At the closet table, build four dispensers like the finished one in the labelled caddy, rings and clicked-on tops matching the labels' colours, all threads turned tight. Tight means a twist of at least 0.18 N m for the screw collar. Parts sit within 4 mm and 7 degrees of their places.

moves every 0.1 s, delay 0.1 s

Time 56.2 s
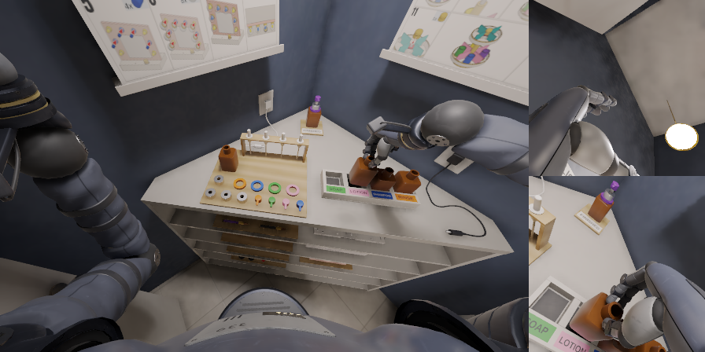C552 R576594340500600500511500599017t516528624i524561625m506561625r490542556l478542551e634554262 L442489302562430535567571523096t515512623i521394624m504394625r487393622l472396602e423618278

R499503499501494500500
R499504499502493499500
R500505499501495499500
R500506500500498500500
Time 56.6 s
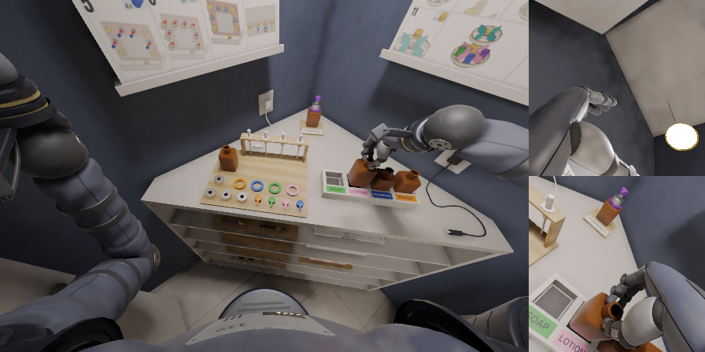C552 R576595340501600502502498600017t516528624i524561625m506561625r490542556l478542551e635554260 L442489302562430535567571523096t515512623i521394624m504394625r487393622l472396602e423618278

R500506500
R500506500
R500506500
R500506500
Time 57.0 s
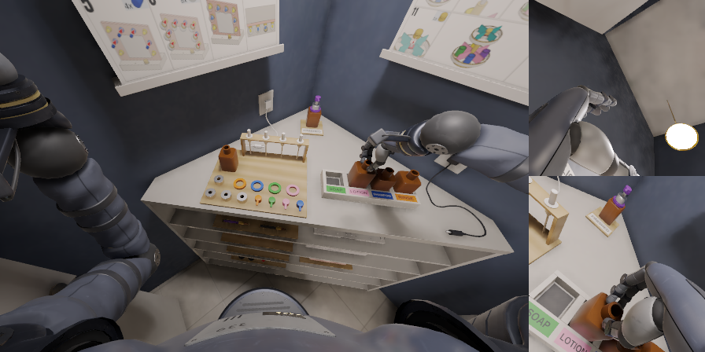C552 R576598340501600501502499600017t516528624i524561625m506561625r490542556l478542551e635554260 L442489302562430535567571523096t515512623i521394624m504394625r487393622l472396602e423618278

R500505500
R500505500
R499506500
R499506500
